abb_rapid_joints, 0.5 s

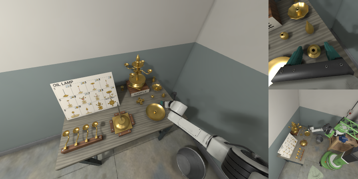R joints 34 50 -103 56 19 -24 -124, 1025 11 19, 68 15 -72, 21 -98 0, 74. Torso joints 527. Base. Head 10 47. Camera 520 209 688, 67 12 -73, 18 -98 0
MoveAbsJ [33.5,50.4,-102.8,55.6,18.6,-23.7,-124.2], vmax, fine, tool0;
g_MoveTo 74.0;
Set_torso [527.2];
Set_base [0.0,0.0,0.0];
Set_head [10.4,47.3];

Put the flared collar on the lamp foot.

MoveAbsJ [33.7,50.4,-102.9,55.8,18.6,-23.8,-124.2], vmax, fine, tool0;
g_MoveTo 29.6;
Set_base [0.1,-0.1,0.0];
